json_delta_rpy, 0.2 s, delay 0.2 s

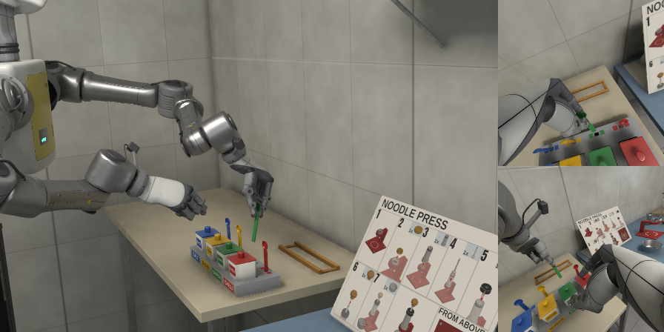R 504 -243 204, 36 62 -69, 86 -50 0, 24, tips 14 23 134, 16 79 135, 7 47 79, -11 43 71. L 669 -153 160, -10 -28 -95, -87 -44 23, 0, tips 17 -42 134, 18 -59 135, 7 -49 68, -11 -47 60. Base. Camera 542 -1687 612, 7 98 -21, 99 -8 -6

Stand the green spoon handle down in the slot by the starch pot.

{"right": {"position": {"x": -0.2, "y": -0.3, "z": -0.1}}, "left": {"position": {"x": -5.3, "y": -3.0, "z": -12.7}, "rotation": {"roll": 2.5, "pitch": -4.0, "yaw": -1.6}}}
